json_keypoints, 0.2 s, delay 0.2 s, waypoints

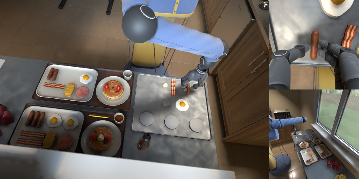R 544 184 29, -1 -2 -100, -9 -100 2, 23, tips 0 -24 177, 15 23 178, -15 21 178. Base. Camera 1116 -227 938, -51 6 -86, -1 100 7
{"arm": {"points": [544.9, 186.4, 149.4, 545.7, 205.9, 29.1, 541.9, 162.9, 29.8], "thumb": [0.0, -23.9, 176.5], "index": [15.2, 22.5, 177.9], "middle": [-15.2, 21.2, 177.9]}, "base": [0.0, 0.0, 0.000]}

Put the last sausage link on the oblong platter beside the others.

{"arm": {"points": [545.0, 186.6, 143.3, 545.7, 201.9, 22.9, 542.6, 166.8, 23.6], "thumb": [0.0, -19.0, 176.5], "index": [15.2, 17.6, 177.9], "middle": [-15.2, 15.9, 177.3]}}
